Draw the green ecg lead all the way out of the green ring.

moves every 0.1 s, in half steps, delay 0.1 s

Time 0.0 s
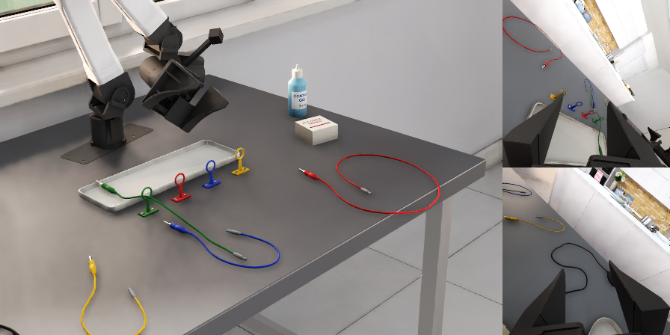C525 R385628463586536465496436424075 L480627602550514414439436454075

hold
L498500496506506497500
L493500487515516492500
L485502472532534483500
L475504454550556470500
L467506444561574458500
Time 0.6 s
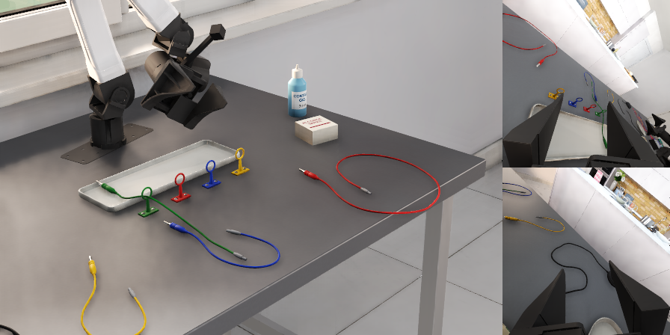C525 R385628463586536465496436424075 L478627597534526410424451457075

L463508443562582451500
L460510443561586447500
L460512446556588443500
L462514447551590440500
L464516447545592438500
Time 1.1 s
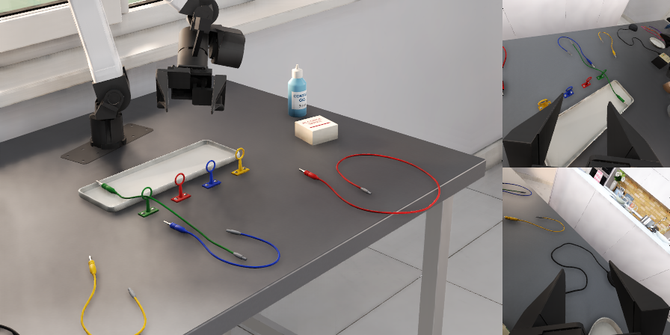C525 R385628463586536465496436424075 L470629586496559419400496502075

L464516447540594436500
L466518449535594437500
L466518449532598437500
L469520449531598435500
L470520450526598437500
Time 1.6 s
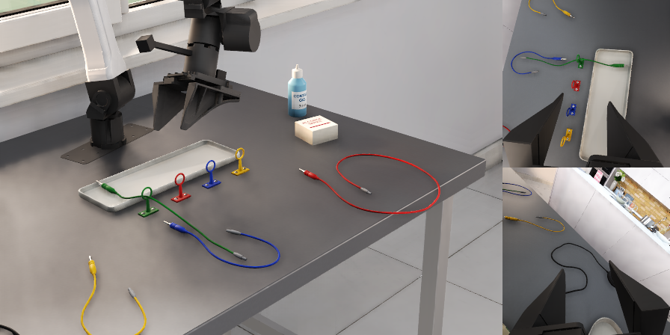C525 R385628463586536465495436424075 L461634572484587454446531578075

L472520449525598436500
L473522450521598437500
L472522449519598436500
L473524450516596439500
L474522451514588442500
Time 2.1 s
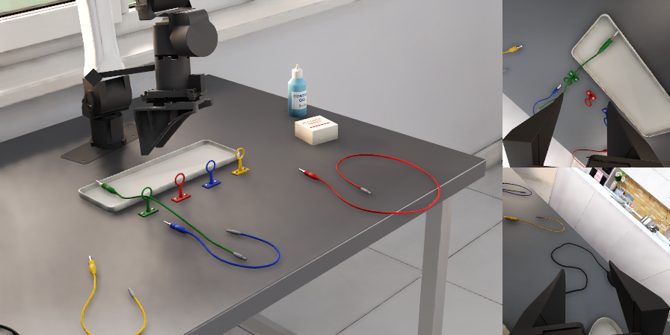C525 R385628463586536465495436424075 L454639560506597475534521592075

L479520461511572453500
L486514471507552466500
L492508482505530480500
L497504492501514490500
hold
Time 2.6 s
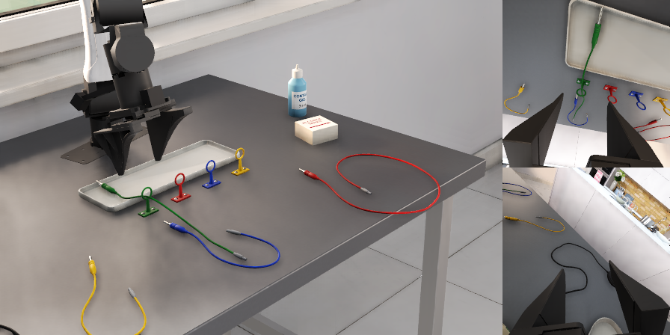C525 R385628463586536465495436424075 L451642554521595475569503572075

hold
L501500499500500500460
L510504493500498500460
L518510484500494500460
L530522471499490501475
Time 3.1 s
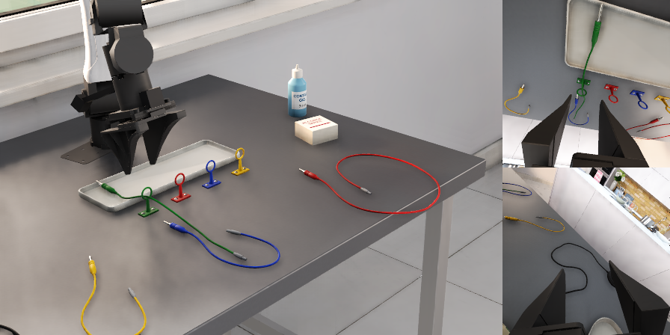C525 R385628463586536465495436424075 L452643553521595476569503572038

L541532459497486503500
L545542455497484503500
L543548458496484504500
L534550469496484504500
L526548478496484504500
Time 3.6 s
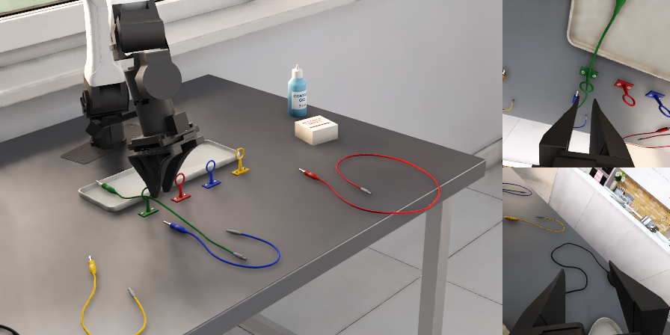C525 R385628463586536465496436424075 L462652544521595476559507580024

L517536485496486502500
L510524490499490501500
L504512496499494501500
hold
hold
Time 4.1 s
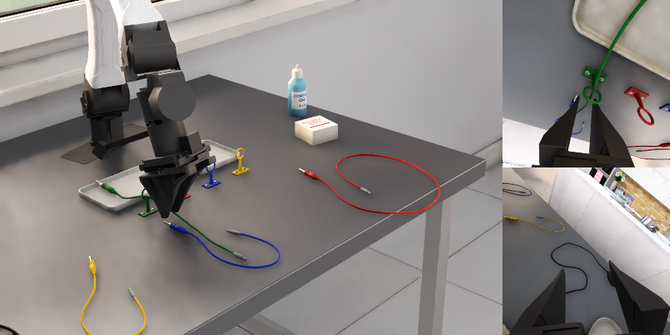C525 R385628463586536465496436424075 L464657542522595476553509584024

hold
L501502499500500500476
hold
hold
hold
L501498499
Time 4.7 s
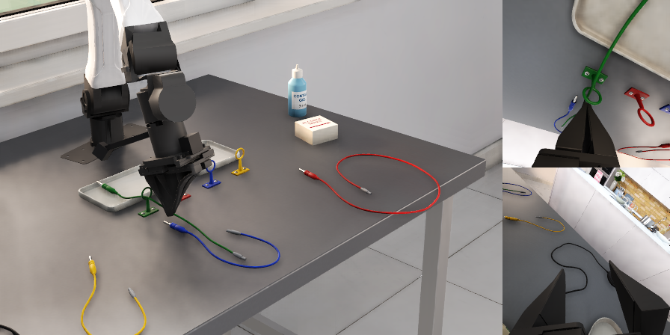C525 R385628463586536465496436424075 L464658542522595476553509584000

L503492497
L505484494500500497500
L517472485
L530462476500502494500
L544460462
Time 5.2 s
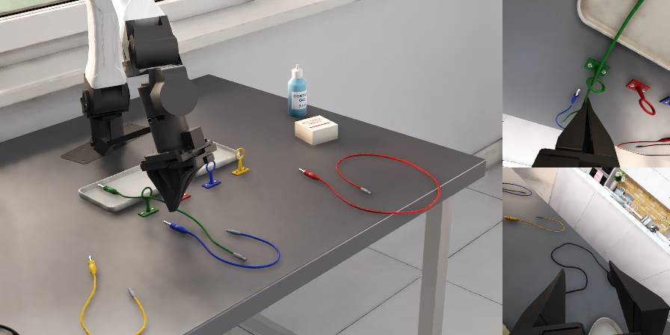C525 R385628463586536465496436424075 L467653540524594476554508584000

L557466454501502496500
L568476448501502496500
L571484448501502496500
L569492447501502496500
L570496445500502494500
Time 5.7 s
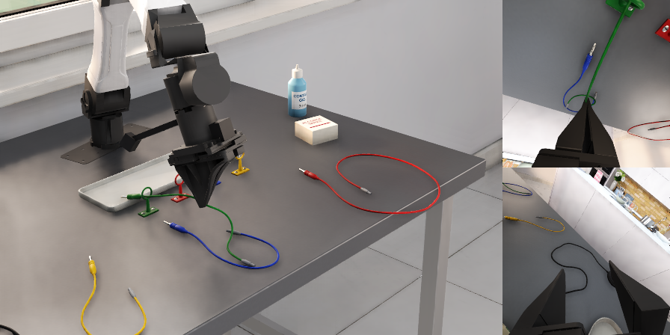C525 R385628463586536465495436424075 L481647528527593476555506583000

L573502445500504494500
L575506444501504496500
L572516447503502494500
L568524451503502494500
L557532460501502496500
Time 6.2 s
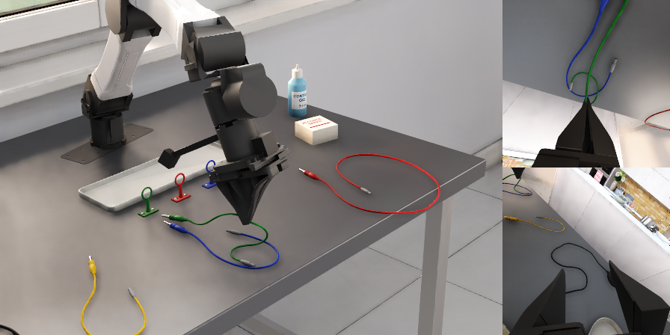C525 R385628463586536465496436424075 L498649515531592475557503582000

L547538467501502496500
L530536479
L515528490501502499500
L506516497501502499500
hold
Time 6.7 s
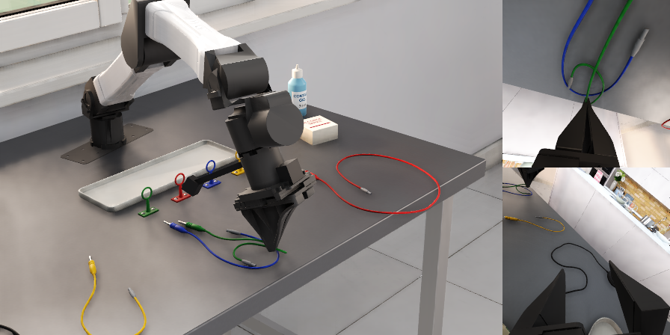C525 R385628463586536465496436424075 L505656510532592475558502581000

hold
hold
hold
L501502501500500500524
hold
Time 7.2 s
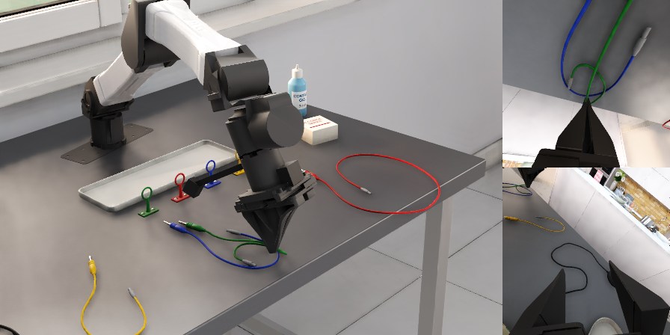C525 R385628463586536465495436424075 L505656510532591475558502581000

hold
hold
L500498500
L494488503
L490474507501500501500
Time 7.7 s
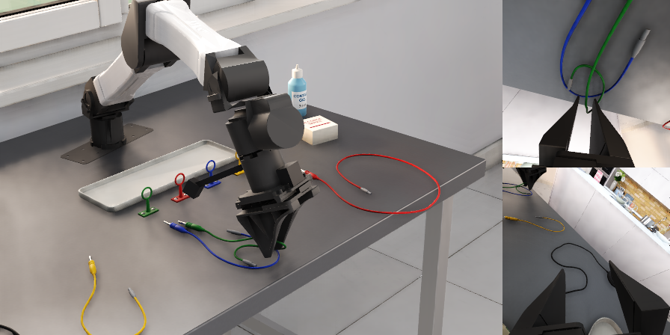C525 R385628463586536465495436424075 L504656510532591475558501581024

L477448519503500503500
L463426528503500506540
L449414540503500506540
L441418549502500504536
L431422556502500504500
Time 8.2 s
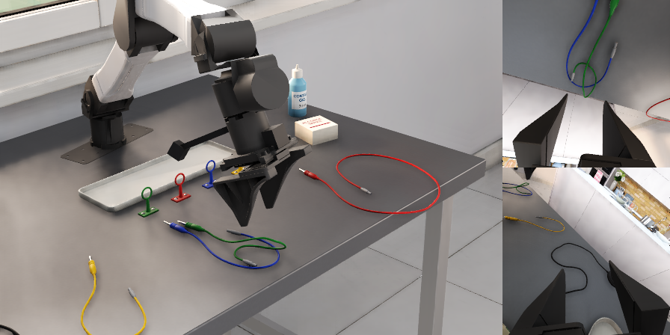C525 R385628463586536465495436424075 L496640517529593477559502581075

L430428557502500507500
L442444547
L457464531502500504500
L476482516
hold
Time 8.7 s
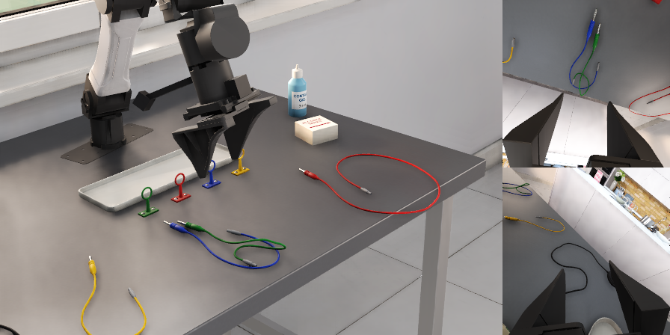C525 R385628463586536465495436424075 L484629526526594478559503581075

hold
hold
hold
hold
hold
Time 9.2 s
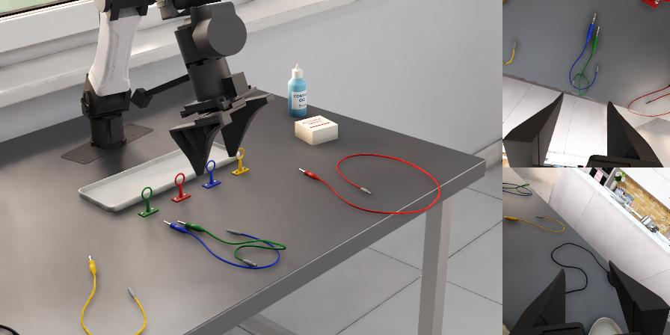C525 R385628463586536465495436424075 L484629526526594478559503581075

hold
hold
hold
hold
hold
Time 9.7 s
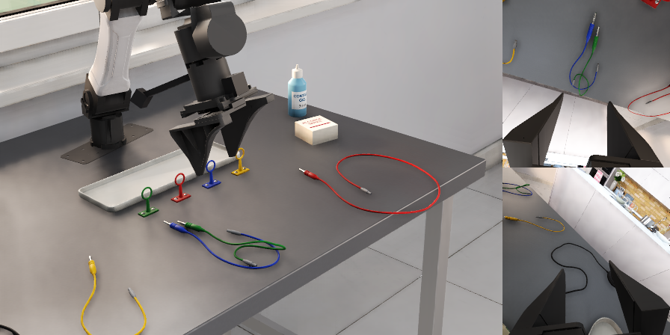C525 R385628463586536465495436424075 L484629526526594478559503581075

hold
hold
hold
hold
hold
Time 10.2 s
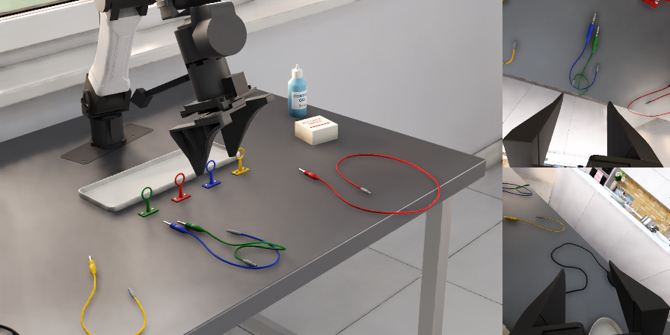C525 R385628463586536465495436424075 L484629526526594478559503581075

hold
hold
hold
hold
hold
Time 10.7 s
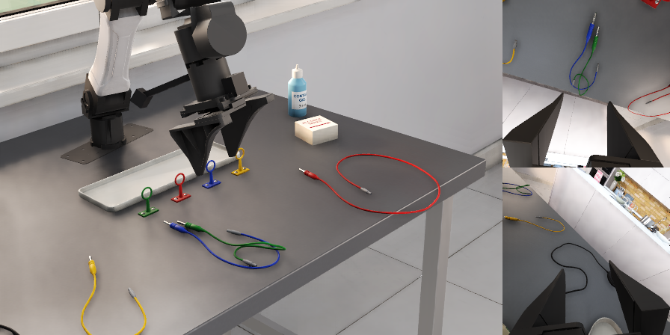C525 R385628463586536465495436424075 L484629526526594478559503581075

done
